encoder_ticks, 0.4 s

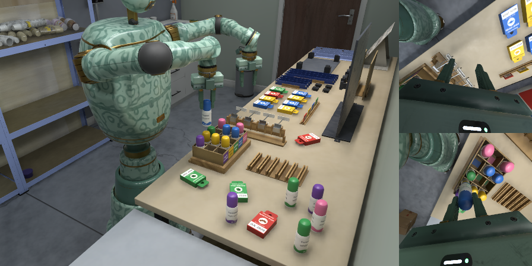R joints 111 15 -99 109 -107 98 -69, 376 -13 220, -1 -1 -100, 76 65 -2, 31. L joints 109 72 -104 116 125 -106 27, 410 359 190, 0 2 -100, 76 65 2, 50. Torso joints 354. Base. Camera 858 -1004 697, -41 78 -48, 89 45 -2
3310,2224,924,3292,827,3164,1267,31,3289,2871,863,3369,3470,845,2361,50,354,0,0,2048

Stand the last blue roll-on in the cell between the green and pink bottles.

3300,2076,932,3137,836,3164,1262,26,3289,2871,863,3370,3471,846,2361,50,354,0,0,2048
